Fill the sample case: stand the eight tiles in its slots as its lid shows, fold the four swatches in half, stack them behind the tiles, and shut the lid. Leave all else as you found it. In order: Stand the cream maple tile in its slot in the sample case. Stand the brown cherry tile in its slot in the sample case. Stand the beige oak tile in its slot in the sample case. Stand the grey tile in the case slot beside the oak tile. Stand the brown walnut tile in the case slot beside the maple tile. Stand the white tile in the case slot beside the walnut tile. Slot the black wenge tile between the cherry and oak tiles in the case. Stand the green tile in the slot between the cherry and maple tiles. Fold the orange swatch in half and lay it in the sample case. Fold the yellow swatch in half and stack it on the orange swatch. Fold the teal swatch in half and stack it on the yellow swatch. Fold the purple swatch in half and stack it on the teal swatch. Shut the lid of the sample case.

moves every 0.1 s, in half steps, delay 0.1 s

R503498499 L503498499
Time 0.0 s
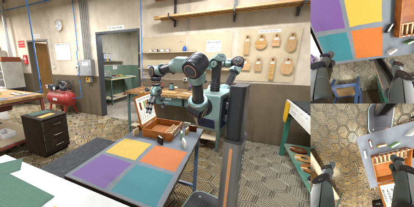C514 R600575647501600500440500420126t500425646i512574647m488574647e674506620 L502575516500600500560500580126t500575645i512426647m488426647e548506452

R503496499 L503496499
R501486498e500488500 L501486498e500488500
R501472498e500472500 L501472498e498474499
R503460499e499460502 L501460498e498460499
R503452499e499456497 L503452499e504454501
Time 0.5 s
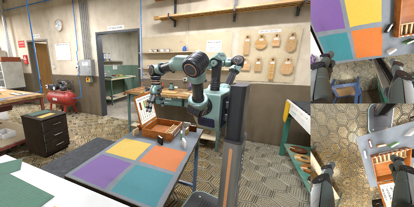C514 R600571647500600500440500420126t500425646i512574647m488574647e674501620 L502571516500600500560500580126t500575645i512426647m488426647e548501452

R503446499e498452493 L503446499e507452504
R503444499e498450493 L503444499e507452504
R503450499e499454497 L503452499e502454501
R501454498e500456500 L503454499e500456500
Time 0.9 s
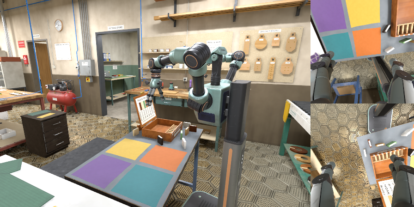C514 R600560647501600500440500420126t500425646i512574647m488574647e674491619 L502560516500600500560500580126t500575645i512426647m488426647e549491453

R501456498e500456500 L503454499e500456500
R501456498e500456500 L501456498e500456500
R503456499e500456500 L501456498e500456500
R503456499e500458500 L503456499e500456500
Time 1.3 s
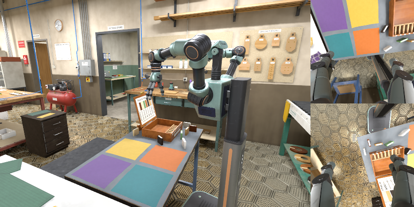C514 R600551647500600500440500420126t500425646i512574647m488574647e674482619 L502551516500600500560500580126t500575645i512426647m488426647e549482453

R503458499e501458503 L503456499e500458500
R503454499e500456500 L503456499e500456500
R503456499e499456502 L503456499e498456499
R501454498e500456500 L503456499e500456500
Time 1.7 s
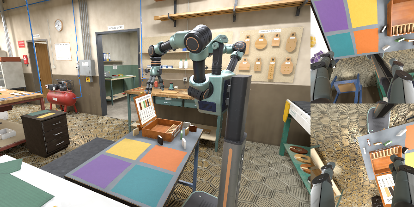C514 R600542647501600500440500420126t500425646i512574647m488574647e674473619 L502542516500600500560500580126t500575645i512426647m488426647e549473453

R501456498e499458502 L501456498e498458499
R503462499e503460505 L501462498e495460496
R503474499e505468512 L503474499e491468495
L503488499
